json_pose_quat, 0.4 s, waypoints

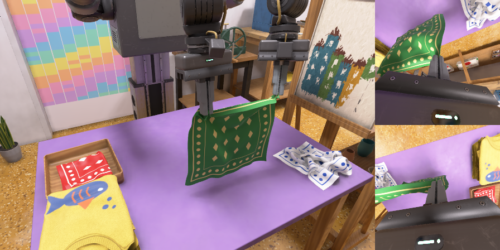R 628 -103 1096, 17 1 -98, 1 -100 0, 2. L 624 111 1098, 27 -15 -95, 63 78 6, 2. Base. Camera 1025 -343 1335, -77 37 -52, 44 90 0
{"right": {"position": [0.628, -0.103, 1.096], "rotation": [0.002, -0.996, -0.003, -0.087], "gripper": 0.002}, "left": {"position": [0.624, 0.111, 1.098], "rotation": [0.154, 0.333, 0.930, -0.025], "gripper": 0.002}, "base": [0.000, 0.000, 0.000]}

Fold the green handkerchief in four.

{"right": {"position": [0.628, -0.104, 1.096], "rotation": [0.002, -0.996, -0.002, -0.087], "gripper": 0.000}, "left": {"position": [0.624, 0.109, 1.098], "rotation": [0.154, 0.334, 0.930, -0.025], "gripper": 0.000}}
